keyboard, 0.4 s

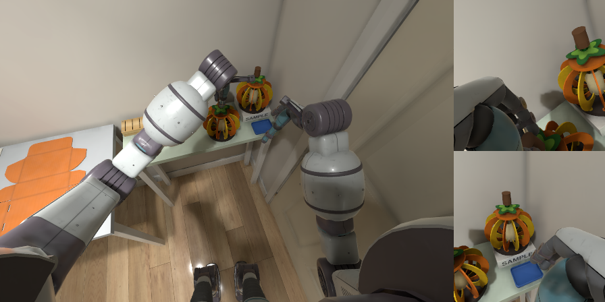R 164 547 434, -47 88 9, 41 12 91, 119, tips 21 -14 152, 30 130 154, 6 130 155. L -26 554 571, -1 100 0, 18 0 -98, 17, tips 24 -39 153, 34 -78 155, 8 -76 154. Base. Camera 758, 0 86 51, 100 0 0

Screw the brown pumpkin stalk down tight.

L> e10 x16 thumb -1 -3 -1 index 0 1 0
